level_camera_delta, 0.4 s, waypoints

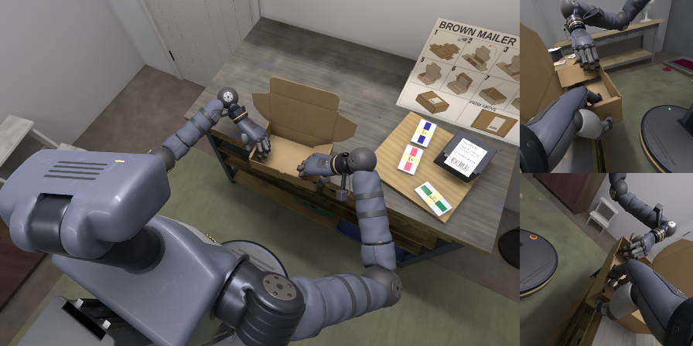R 84 868 374, -5 100 3, -92 -6 38, 40, tips 17 22 124, 21 76 126, 4 77 125, -13 72 122, -27 75 109. L -117 891 490, -7 88 -48, -89 16 43, 10, tips 17 -43 121, 20 -64 124, 4 -73 124, -12 -68 121, -28 -86 110. Base. Camera 1722, -10 90 42, 99 11 0

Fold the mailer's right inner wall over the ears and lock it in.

R508515502496497492480t498512498i500489498m500493499r500498500l500498500 L499513498494498504490t500490496i500502500m500500500r500499500l500500500 B500500500
